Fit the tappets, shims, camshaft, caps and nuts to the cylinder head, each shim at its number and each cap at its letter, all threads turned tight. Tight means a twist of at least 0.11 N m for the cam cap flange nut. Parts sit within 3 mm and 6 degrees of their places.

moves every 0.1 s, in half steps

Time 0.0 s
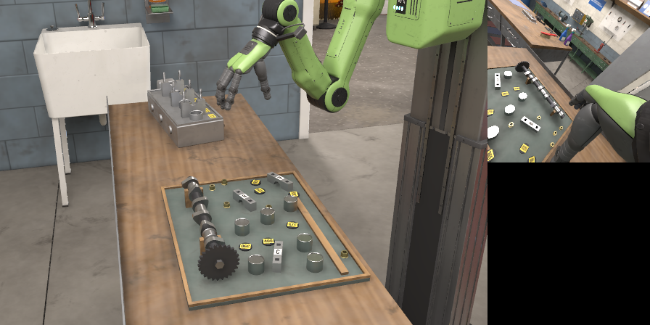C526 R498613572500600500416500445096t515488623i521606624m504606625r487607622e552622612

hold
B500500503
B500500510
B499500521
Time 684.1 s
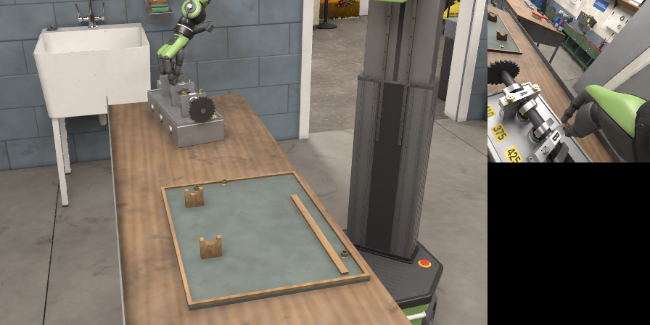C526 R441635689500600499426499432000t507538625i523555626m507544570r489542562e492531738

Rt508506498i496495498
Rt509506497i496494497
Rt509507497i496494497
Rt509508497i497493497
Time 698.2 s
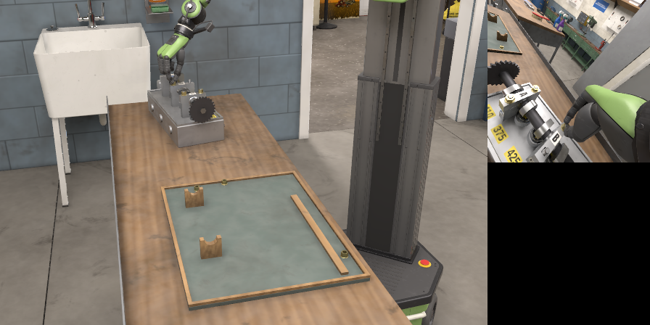C526 R441635689500600499427499432000t510538624i517557625m507544570r489542562e492531738

Rt507498500i498502500
Rt505494501i499506500
Rt501490502i498509501
Rt498491502i501507501
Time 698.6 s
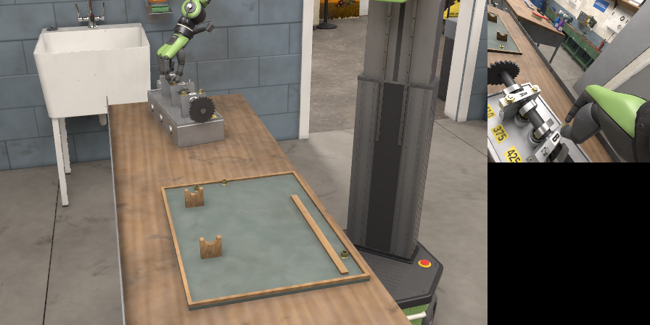C526 R441635689500600499426499432005t516533624i515562625m507544570r489542562e492531738

Rt492497500i506502500
Rt488503500i510497500
Rt489506500i510495500
Rt494507500i505494500
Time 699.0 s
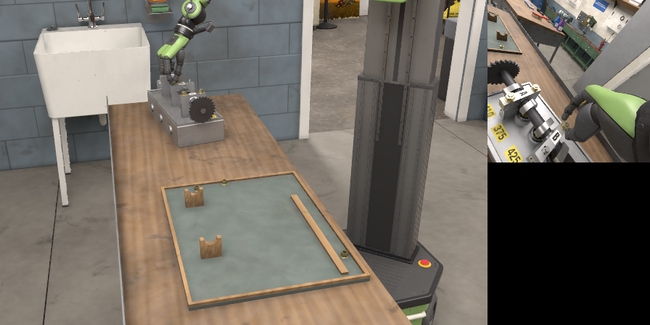C526 R441635689500600499426499432002t504535625i526560626m507544570r489542562e492531738

Rt502508499i500492499
Rt507509499i496491498
Rt508508499i496491498
Rt507505499i496495498
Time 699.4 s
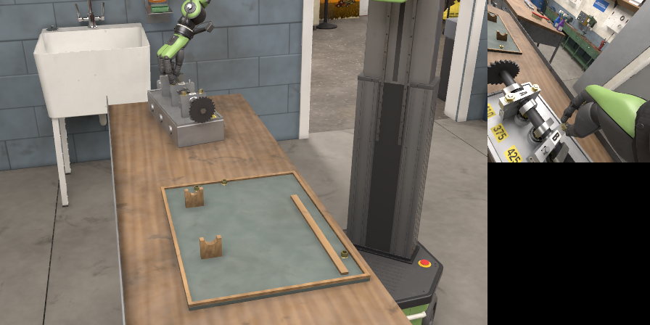C526 R441635689500600499426499432000t506540625i524555626m507544570r489542562e492531738

Rt508505499
Ri497495498
Rt509505499i497495498
Rt509505498i496495498
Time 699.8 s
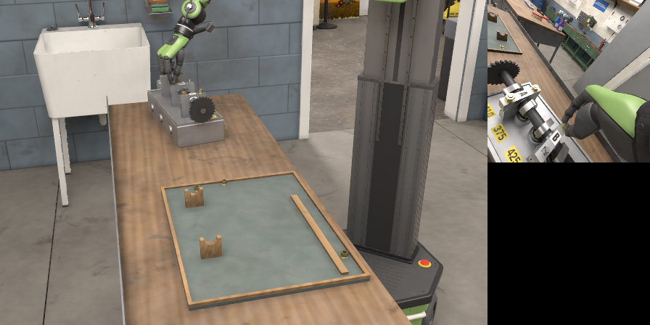C526 R441635689500600499426499432000t507539624i522556626m507544570r489542562e492531738

R500500500t510506498i496494498
Ri496494497
Rt510507498
hold
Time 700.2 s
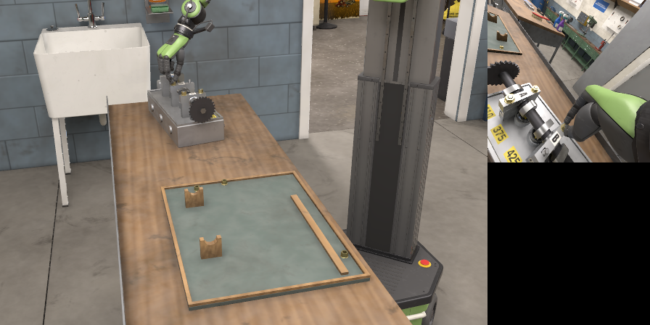C526 R441635689499600499427499432000t509537624i517557625m507544570r489542562e492531738

Rt507496500i499504500
Rt504491501i499509502
Rt501489501
Rt496491502i504505501
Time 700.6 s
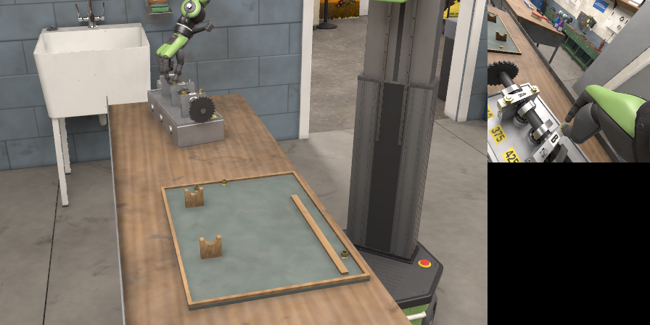C526 R440635689499600499426499432000t515539622i516562626m507544570r489542562e492531738

Rt491495502i509499500
Rt488498502i511496499
Rt491501502i507494500
Rt498506500i501493499
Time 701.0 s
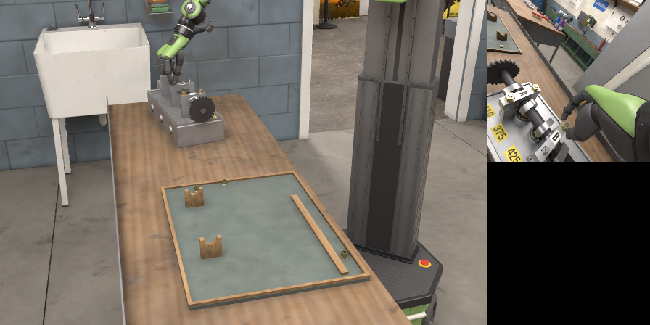C526 R441635689500600499426499432000t504536625i527558626m507544570r489542562e492531738

Rt505508500i497492499
Rt507509499i495491498
Rt508505500i496494499
Rt508505499i497495498
Ri497495498
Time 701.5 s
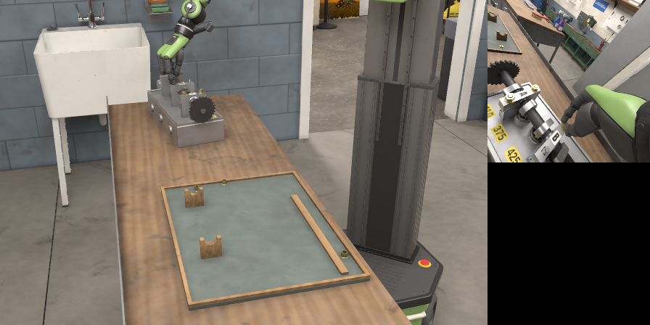C526 R441635689500600499426499432000t506539625i523555626m507544570r489542562e492531738

Rt508505498i497495497
Rt509505498i496495497
Ri496494497
Rt510506498
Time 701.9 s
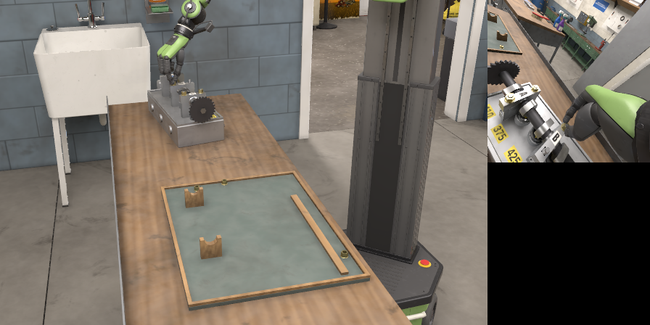C526 R441635689500600499427499432000t508538624i519557625m507544570r489542562e492531738

Rt510507498i498493498
hold
Rt507505498i499495498
Rt504498500i499503500
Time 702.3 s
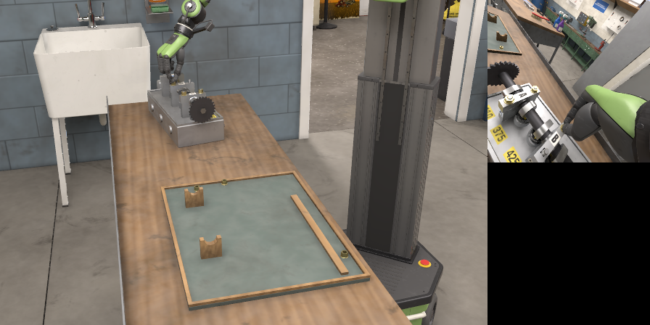C526 R441634689499600499427499432000t515541623i517554625m507544570r489542562e492531738

Rt502490501i499508501
Rt502490502i499509502
hold
Rt500494501
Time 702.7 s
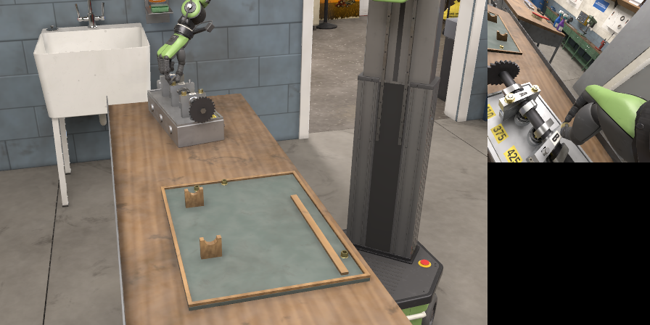C526 R441635689500600499426499432006t516533624i516562626m507544570r489542562e492531738

Rt499498500
Rt499500500
Rm500500501
Rt499500500i499500499m499499504r501499503
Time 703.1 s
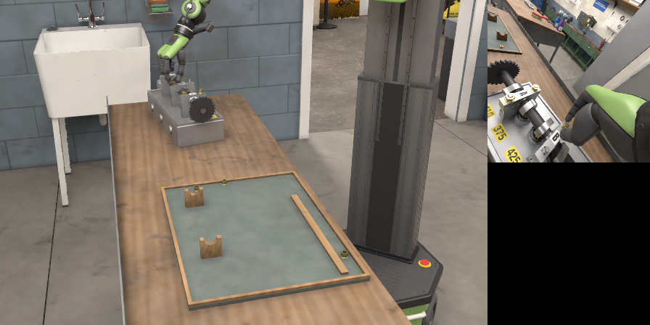C526 R441635689500600499426499432008t515531624i516563626m507544570r489542562e492531738

Rr501498504
R500498500t500499500
R500488500m500500501e500488497
R500472500e500472497
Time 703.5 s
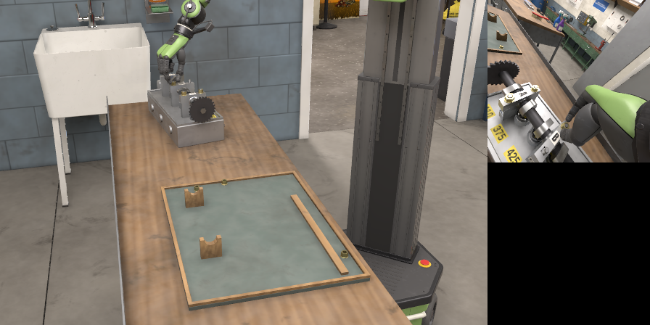C526 R441634689500600499426499432008t515531624i515563625m506543574r490540566e492530738

R503464500e498462499
R503466500e500466500
R502482501e500482500
hold
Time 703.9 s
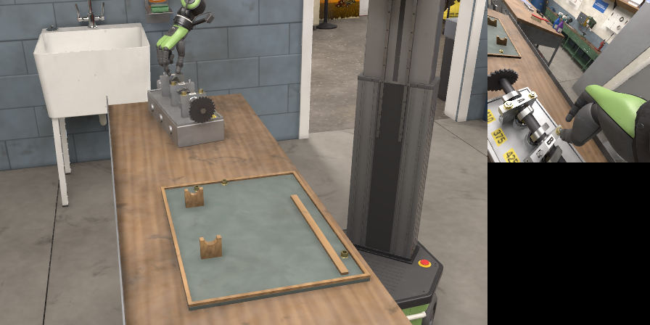C526 R441628689500600499426499432008t515530624i515563625m506543574r490540566e492524738

hold
hold
hold
hold
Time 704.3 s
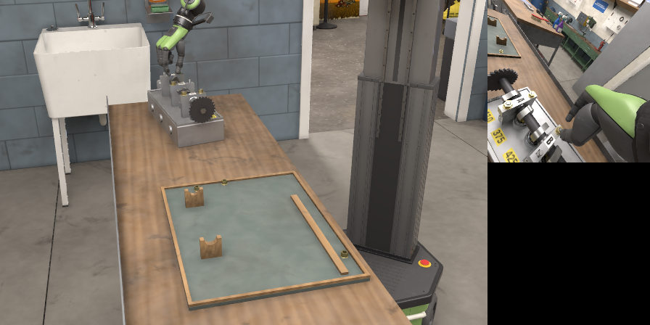C526 R441628689500600499426499432008t515530624i515563625m506543574r490540566e492524738

B500500506
B500500517
B499500531
R502500494 B499500545
